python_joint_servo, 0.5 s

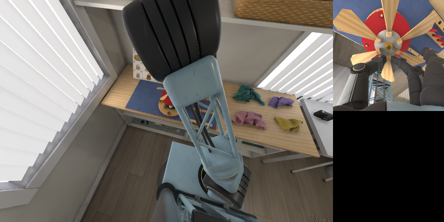R joints -69 32 -44 112 24 48 71, 556 312 250, 1 -8 -100, 51 -86 7, 7, tips 0 -16 176, 30 96 176, 0 14 178, -30 94 176. Torso joints 524. Base. Camera 5 221 899, 49 13 -86, 26 -96 0
arm.servo_j([-1.201, 0.567, -0.774, 1.956, 0.427, 0.840, 1.240])
arm.gripper.move(0.007)
arm.move_thumb(0.000, -0.016, 0.176)
arm.move_index(0.030, 0.096, 0.176)
arm.move_middle(0.000, 0.014, 0.178)
arm.move_ring(-0.030, 0.094, 0.176)
torso.move(0.524)
base.move(0.000, 0.000, 0.000)

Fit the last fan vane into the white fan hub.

arm.servo_j([-1.191, 0.580, -0.761, 1.962, 0.438, 0.822, 1.233])
arm.gripper.move(0.000)
arm.move_thumb(0.000, -0.007, 0.172)
arm.move_index(0.030, 0.095, 0.176)
arm.move_middle(0.000, 0.000, 0.172)
